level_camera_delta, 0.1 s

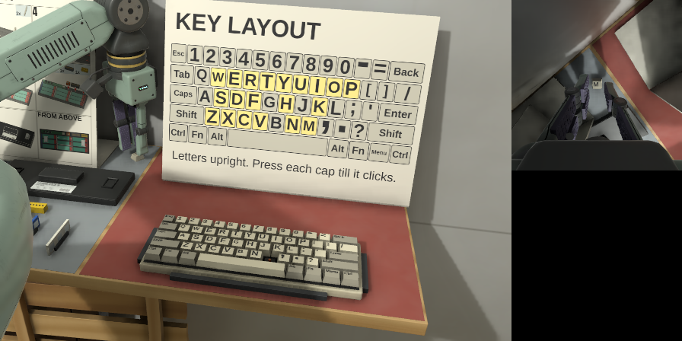R -202 437 841, 1 100 5, 69 3 -72, 24. Camera 474, 2 50 86, 100 -4 0

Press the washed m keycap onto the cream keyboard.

R500510500500500500500
